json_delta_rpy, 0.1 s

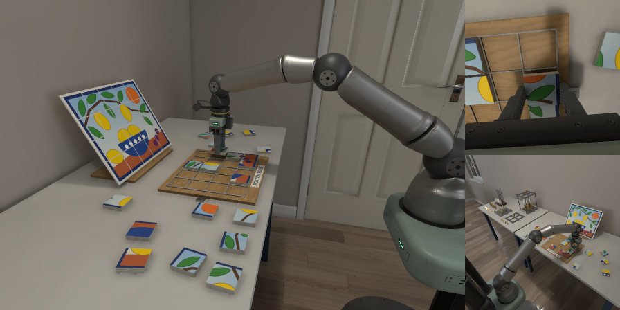R 702 -137 44, 0 0 -100, 0 -100 0, 53. Base. Camera 445 789 415, 20 -90 -38, -97 -23 2

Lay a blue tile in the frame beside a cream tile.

{"arm": {"position": {"x": 0.2, "y": 0.7, "z": -3.2}, "grip": 0.36}}
